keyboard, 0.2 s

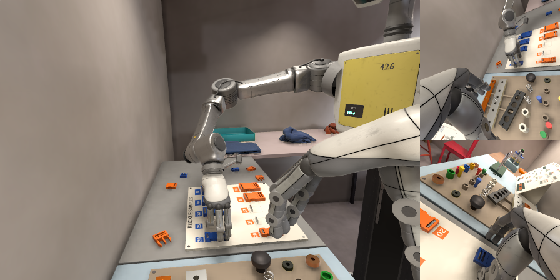R 19 381 535, 0 100 0, 5 0 -100, 55, tips 13 15 134, 25 87 135, 6 88 135, -11 44 70. L 134 159 194, 0 100 0, 74 0 -67, 104, tips 9 10 133, 25 -112 135, 6 -113 135, -11 -113 131. Base. Camera 1224, -1 23 97, 100 4 0

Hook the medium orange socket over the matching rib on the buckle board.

R> a10 r17 w16 z7
